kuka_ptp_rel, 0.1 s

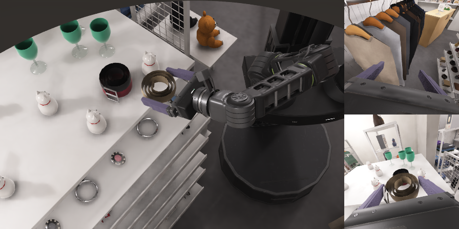R joints -51 49 -123 81 154 -78 69, 253 -576 718, -58 -71 -39, -77 64 0, 104. L joints 14 -37 0 144 31 35 100, 412 210 474, 69 -37 -62, -56 -82 -14, 110. Torso joints 509. Camera 835 -550 1634, -47 0 -88, 8 100 -4

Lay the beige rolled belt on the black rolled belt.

R: PTP_REL {A1 0.42, A2 -1.60, A3 -0.63, A4 0.85, A5 -1.04, A6 2.25, A7 0.03}
R: GRIP(80.0)
